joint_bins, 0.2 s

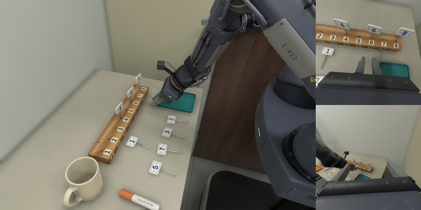R joints 30 13 -18 136 93 71 16, 409 -266 281, 82 55 -15, 55 -83 1, 110. L joints -26 62 2 101 73 -37 127, 541 -6 64, 61 5 -79, 10 -100 2, 20. Torso joints 540. Camera 349 544 553, 23 -72 -66, -94 -34 3

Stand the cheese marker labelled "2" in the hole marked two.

128 128 128 128 128 128 128 255 137 119 139 125 186 133 70 46 128
